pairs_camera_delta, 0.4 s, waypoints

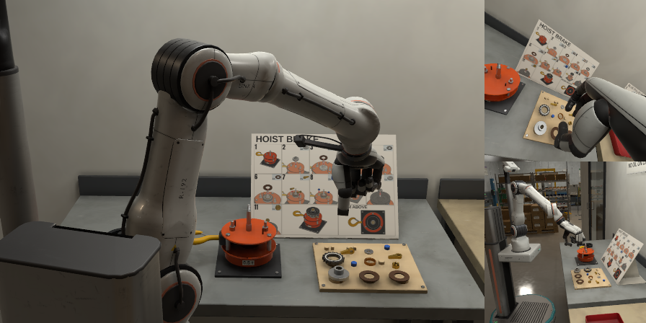R 241 112 1424, 1 93 36, 26 -35 90, 16, tips 24 40 155, 24 93 157, 9 62 105, -14 57 94, -30 56 85. Base. Camera 1648, 0 -93 -36

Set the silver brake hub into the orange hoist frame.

position x=+1 y=+99 z=+38 grip=+1 thumb thumb_x=+0 thumb_y=+0 thumb_z=+0 index index_x=+0 index_y=+0 index_z=+0 middle middle_x=+0 middle_y=+0 middle_z=+0 ring ring_x=+0 ring_y=+0 ring_z=+0 little little_x=+0 little_y=+0 little_z=+0 | base forward=+0 left=+0 turn_left=+0.0
